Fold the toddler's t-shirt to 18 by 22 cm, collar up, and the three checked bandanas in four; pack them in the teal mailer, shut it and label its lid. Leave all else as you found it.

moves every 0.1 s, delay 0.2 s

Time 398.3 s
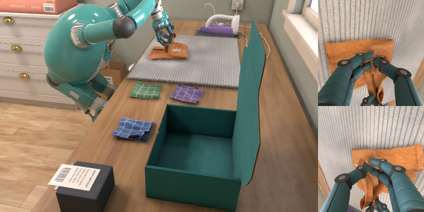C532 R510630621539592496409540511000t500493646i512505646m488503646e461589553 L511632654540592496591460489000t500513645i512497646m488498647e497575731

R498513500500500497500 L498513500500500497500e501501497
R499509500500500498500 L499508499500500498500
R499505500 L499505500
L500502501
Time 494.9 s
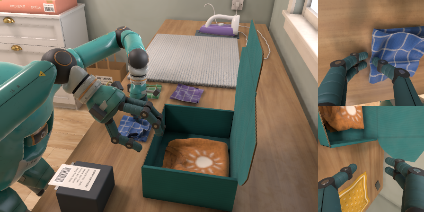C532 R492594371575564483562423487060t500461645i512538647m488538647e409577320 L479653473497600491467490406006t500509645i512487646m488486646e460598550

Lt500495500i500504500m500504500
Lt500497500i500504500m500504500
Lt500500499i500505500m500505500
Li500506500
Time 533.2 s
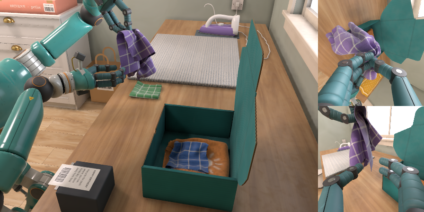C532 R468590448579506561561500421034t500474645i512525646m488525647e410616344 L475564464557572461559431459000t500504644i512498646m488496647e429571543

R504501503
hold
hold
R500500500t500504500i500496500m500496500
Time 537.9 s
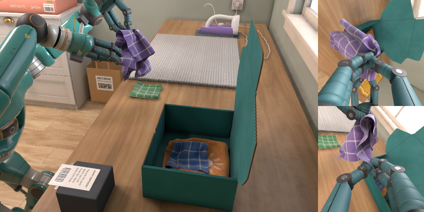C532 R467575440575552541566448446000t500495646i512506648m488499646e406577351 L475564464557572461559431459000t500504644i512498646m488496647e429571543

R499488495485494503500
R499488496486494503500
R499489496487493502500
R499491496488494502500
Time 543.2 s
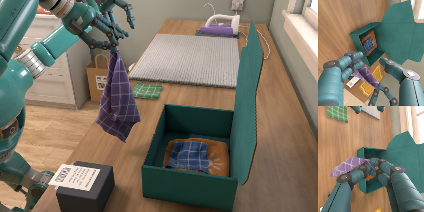C532 R466565436564571529577438483000t500496646i512506648m488499646e405566362 L474565472557572461559430459034t500527645i512475646m488475646e426574550

R500498501 L500510517493500504500
R500498501 L499514516493500504500
R500498501 L499519515494500504500
R500498501 L500522513494501504500
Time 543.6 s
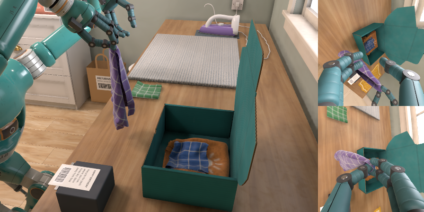C532 R466563436564571529577438483000t500496646i512506648m488499646e405565362 L474569479554571454563430466034t500527645i512475646m488475646e422579559

R501498501 L500526512493501504500
R501498501 L500528511493500504500
R500499501 L500529509494500504500
R500499501 L501529506495500504500
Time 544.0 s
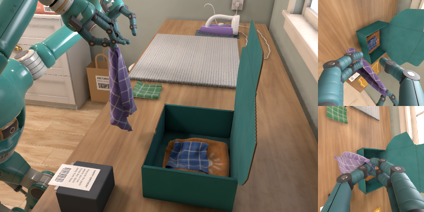C532 R466563437564571529577438483000t500496646i512506648m488499646e405565363 L474579485549569447567431472034t500527645i512475646m488475646e413586568

L501524504496500503500
L500517502497500502500
L500508501
R500500500
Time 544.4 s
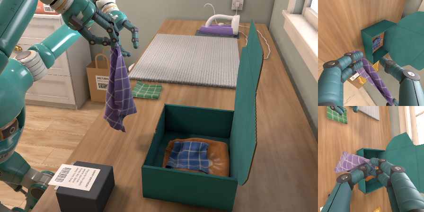C532 R466562437564571529577438483000t500496646i512506648m488499646e405565364 L474590487546567442570433477034t500527645i512475646m488475646e407588573

hold
hold
L500500500
hold
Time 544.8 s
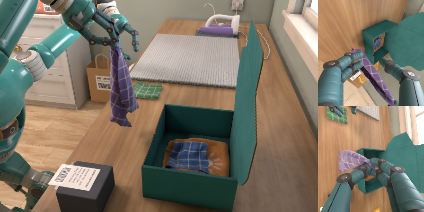C532 R466562437564571529577438483000t500496646i512506648m488499646e405565364 L474592488545567442571433478034t500527645i512475646m488475646e406589573

hold
hold
hold
hold
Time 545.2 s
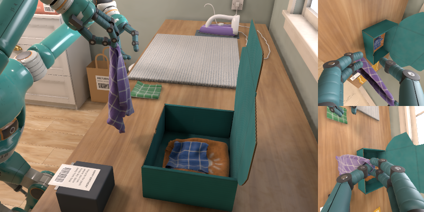C532 R466562437564571529577438483000t500496646i512506648m488499646e405565364 L474592488545567442571433478034t500527645i512475646m488475646e406589573

hold
hold
hold
hold
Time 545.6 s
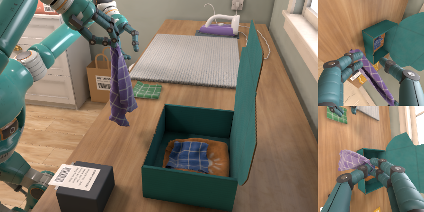C532 R466562437564571529577438483000t500496646i512506648m488499646e405565364 L474592488546567442571433478034t500527645i512475646m488475646e406589573

hold
hold
hold
hold
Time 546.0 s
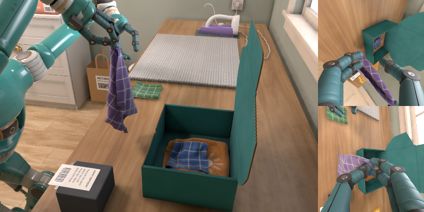C532 R466562437564571529577438483000t500496646i512506648m488499646e405565364 L474592488546567442571433478034t500527645i512475646m488475646e406589573

hold
hold
hold
hold
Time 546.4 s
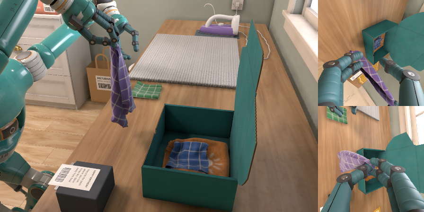C532 R466562437564571529577438483000t500496646i512506648m488499646e405565364 L474592488546567442571433478034t500527645i512475646m488475646e406589573

hold
hold
hold
hold
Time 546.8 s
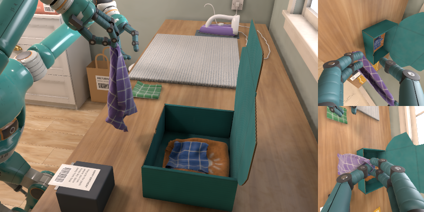C532 R466562437564571529577438483000t500496646i512506648m488499646e405565364 L474592488546567442571433478034t500527645i512475646m488475646e406589573

hold
hold
hold
hold
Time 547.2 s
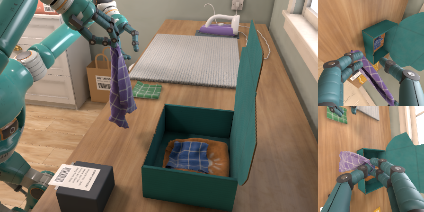C532 R466562437564571529577438483000t500496646i512506648m488499646e405565364 L474592488546567442571433478034t500527645i512475646m488475646e406589573

hold
hold
hold
hold
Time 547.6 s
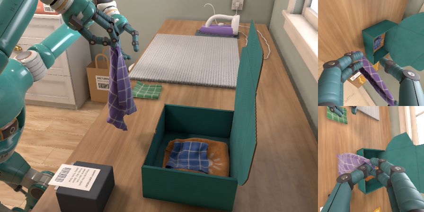C532 R466562437564571529577438483000t500496646i512506648m488499646e405565364 L474592488546567442571433478034t500527645i512475646m488475646e406589573

hold
hold
hold
hold
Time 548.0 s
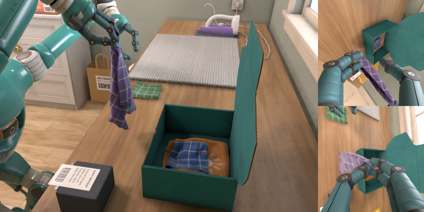C532 R466562437564571529577438483000t500496646i512506648m488499646e405565364 L474592488546567442571433478034t500527645i512475646m488475646e406589573

hold
hold
hold
hold
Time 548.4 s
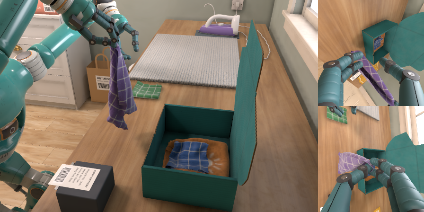C532 R466562437564571529577438483000t500496646i512506648m488499646e405565364 L474592488546567442571433478034t500527645i512475646m488475646e406589573

hold
hold
hold
hold
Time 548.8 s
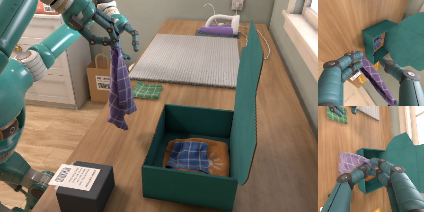C532 R466562437564571529577438483000t500496646i512506648m488499646e405565364 L474592488546567442571433478034t500527645i512475646m488475646e406589573

hold
hold
hold
hold
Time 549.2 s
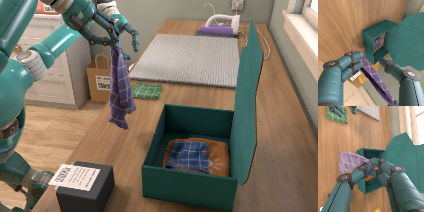C532 R466562437564571529577438483000t500496646i512506648m488499646e405565364 L474592488546567442571433478034t500527645i512475646m488475646e406589573

hold
hold
hold
hold
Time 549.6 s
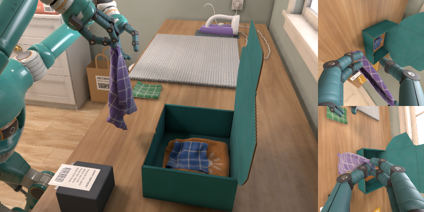C532 R466562437564571529577438483000t500496646i512506648m488499646e405565364 L474592488546567442571433478034t500527645i512475646m488475646e406589573

hold
hold
hold
hold
